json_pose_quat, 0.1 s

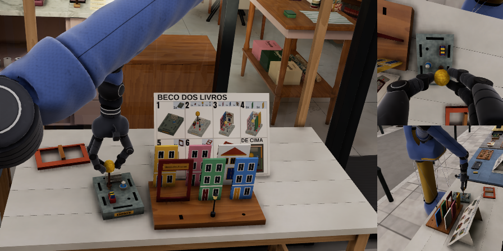R 592 -465 126, -1 1 -100, -9 100 1, 26, tips 0 -23 176, 15 25 178, -15 25 178. Base. Camera -678 -368 993, 84 -23 -49, -21 -97 8
{"arm": {"position": [0.592, -0.465, 0.126], "rotation": [0.007, 0.043, -0.999, -0.003], "gripper": 0.026, "thumb": [0.000, -0.023, 0.176], "index": [0.015, 0.025, 0.178], "middle": [-0.015, 0.025, 0.178]}, "base": [0.000, 0.000, 0.000]}

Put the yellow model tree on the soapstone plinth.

{"arm": {"position": [0.592, -0.464, 0.121], "rotation": [0.006, 0.043, -0.999, -0.003], "gripper": 0.011, "thumb": [0.000, -0.011, 0.173], "index": [0.015, 0.015, 0.175], "middle": [-0.015, 0.016, 0.175]}}
